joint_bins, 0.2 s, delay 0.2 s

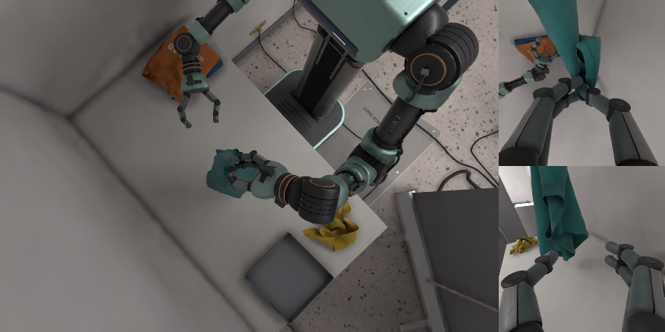R joints -12 9 89 95 -57 -9, 455 -112 232, 51 84 -17, 85 -52 0, 70, tips 0 -45 145, 12 43 146, -12 43 146. L joints 22 16 125 66 -102 -142, 488 94 519, 30 -72 -62, 94 11 33, 0, tips 0 3 145, 12 -6 148, -12 -7 145. Torso joints 941. Base. Camera 518 179 1322, -7 -8 -99, -74 67 0

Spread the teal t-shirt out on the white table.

128 127 128 127 128 128 143 128 128 128 128 128 128 128 128 128 128 131 127 130 130 128 0 128 128 128 128 128 128 128 128 128 128 128 128 128
